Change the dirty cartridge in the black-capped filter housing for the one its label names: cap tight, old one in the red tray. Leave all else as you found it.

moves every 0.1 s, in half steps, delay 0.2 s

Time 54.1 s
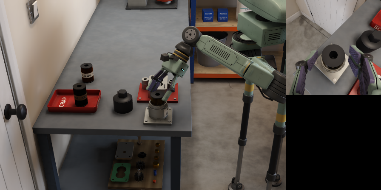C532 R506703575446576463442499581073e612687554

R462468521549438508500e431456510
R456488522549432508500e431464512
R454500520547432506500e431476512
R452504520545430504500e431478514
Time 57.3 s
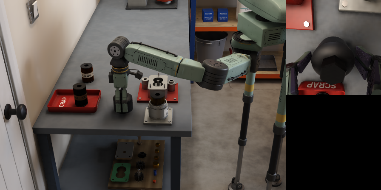C532 R470723592500600500497500400099e556681569

hold
hold
hold
hold
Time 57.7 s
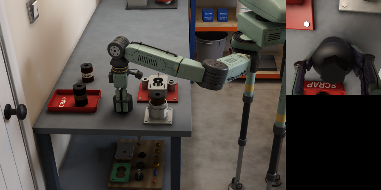C532 R470723592500600500497500400077e556681569

hold
hold
hold
R500476500500488500500
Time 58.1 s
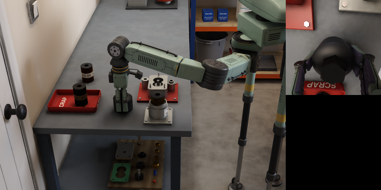C532 R470723592500600500497500400077e556681569

R500448500500474500500
R500418500498460500500e500454518
R502400500500448500500e496440526
R506392499500440500500e499436530
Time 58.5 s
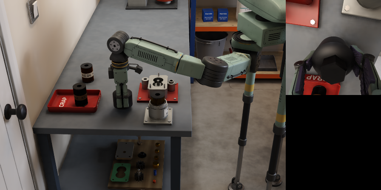C532 R470716592500600500510500401076e555679570

R512398495500434500500e504440528
R525422488500426500500e519452512
R536448481500422500500e534464499
R548470474500418500500e549472488
